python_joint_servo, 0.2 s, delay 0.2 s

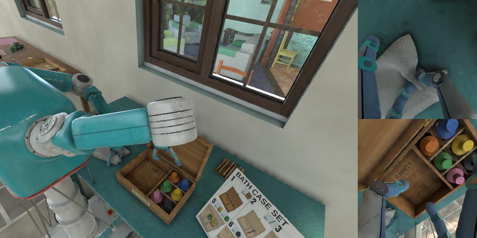R joints 121 88 -141 129 96 -53 -130, 330 -376 201, 1 1 -100, -100 0 -1, 40, tips 0 -26 123, 96 0 109, 0 27 123, -96 0 108. L joints 77 -2 -96 81 -107 69 21, 292 -100 18, 1 -2 -100, 15 -99 2, 3, tips 0 4 122, 75 0 122, 0 -12 121, -75 0 122. Torso joints 511. Base. Camera -80 -699 811, 67 42 -61, 59 -80 10
right.servo_j([2.120, 1.536, -2.463, 2.259, 1.673, -0.922, -2.275])
right.gripper.move(0.040)
right.move_thumb(0.000, -0.026, 0.123)
right.move_index(0.096, 0.000, 0.109)
right.move_middle(0.000, 0.027, 0.123)
right.move_ring(-0.096, 0.000, 0.108)
left.servo_j([1.346, -0.041, -1.674, 1.408, -1.862, 1.203, 0.364])
left.gripper.move(0.003)
left.move_thumb(0.000, 0.004, 0.122)
left.move_index(0.075, 0.000, 0.122)
left.move_middle(0.000, -0.012, 0.121)
left.move_ring(-0.075, 0.000, 0.122)
torso.move(0.511)
base.move(0.000, 0.000, 0.000)

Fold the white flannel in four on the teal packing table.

right.move_index(0.097, 0.000, 0.108)
right.move_middle(0.000, 0.027, 0.124)
right.move_ring(-0.096, 0.000, 0.109)
left.servo_j([1.347, 0.087, -1.646, 1.602, -1.957, 1.128, 0.482])
left.gripper.move(0.000)
left.move_thumb(0.000, -0.016, 0.107)
left.move_index(0.076, 0.000, 0.122)
left.move_middle(0.000, 0.015, 0.102)
